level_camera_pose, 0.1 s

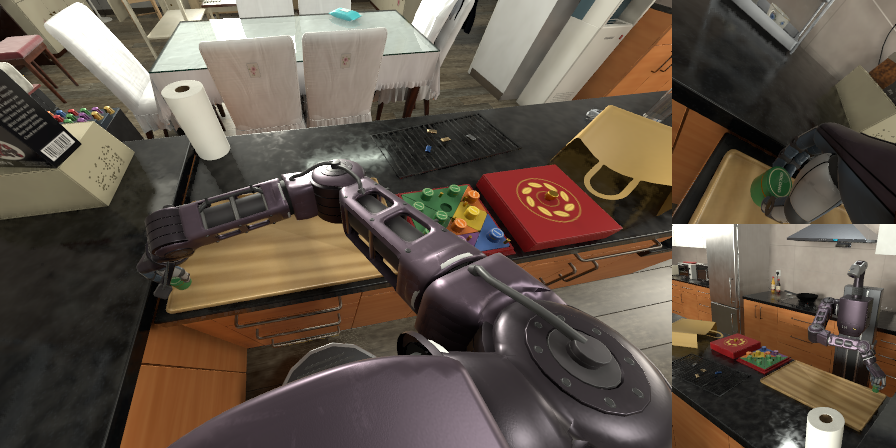R -344 472 182, 0 100 0, -100 0 8, 26, tips 12 19 104, 20 57 105, 6 57 105, -8 33 51, -18 33 45. Base. Head -19 56. Camera 546, 0 83 56, 100 0 0
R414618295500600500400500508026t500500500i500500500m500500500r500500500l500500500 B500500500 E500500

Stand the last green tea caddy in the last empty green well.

R422614298500600500401500512011t501512497i499494498m500495498r500500499l500500499
